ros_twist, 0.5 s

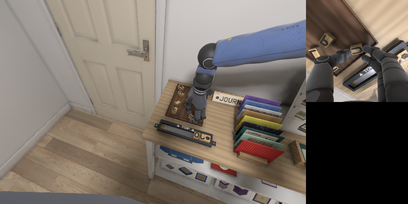R 653 47 38, 0 0 -100, -68 -73 0, 31, tips 0 -28 176, 15 26 179, -15 25 178. Base. Camera 129 31 664, 61 29 -73, 43 -90 0

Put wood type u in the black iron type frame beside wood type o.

twist: {linear: {x: 0.042, y: -0.005, z: 0.000}, angular: {x: 0.00, y: 0.00, z: 0.00}}
gripper: {position: 0.025}
thumb: {thumb_x: 0.000, thumb_y: 0.004, thumb_z: -0.002}
index: {index_x: 0.000, index_y: -0.002, index_z: -0.002}
middle: {middle_x: 0.000, middle_y: -0.002, middle_z: -0.002}
cmd_vel: {linear: {x: 0.000, y: 0.000}, angular: {z: 0.000}}
